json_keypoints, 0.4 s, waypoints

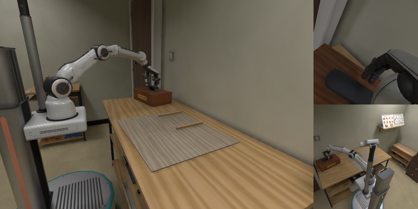R 808 396 170, 0 1 -100, 98 19 0, 79, tips 21 17 177, 34 117 178, 9 117 178, -14 57 94, -31 56 84. Base. Camera 206 -1053 440, 40 87 -29, 91 -41 1
{"arm": {"points": [808.2, 394.1, 290.4, 759.7, 386.3, 170.3, 856.8, 405.0, 170.5], "thumb": [21.1, 16.7, 176.6], "index": [34.0, 116.8, 178.0], "middle": [8.6, 117.0, 177.8], "ring": [-14.4, 57.1, 93.6], "little": [-30.6, 55.5, 84.2]}, "base": [0.0, 0.0, 0.000]}

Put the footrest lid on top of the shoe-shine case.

{"arm": {"points": [763.4, 372.3, 364.8, 709.8, 363.4, 244.7, 817.0, 384.1, 244.9], "thumb": [21.1, 11.0, 176.5], "index": [34.0, 121.9, 177.9], "middle": [9.2, 122.1, 177.8], "ring": [-14.4, 56.7, 93.8], "little": [-30.3, 55.7, 84.2]}, "base": [0.0, 0.1, 0.000]}
